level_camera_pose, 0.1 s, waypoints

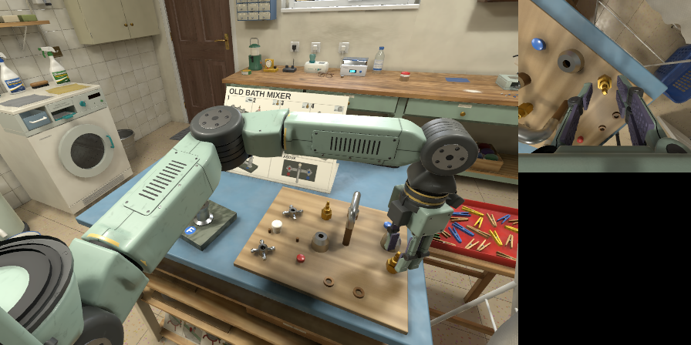R 273 436 342, 0 100 0, 22 0 -98, 40. Base. Camera 508, -2 56 83, 100 4 0
R568609335500600500522500402040 B500500500

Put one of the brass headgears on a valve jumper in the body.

R568614335500600500522500402040 B499500500
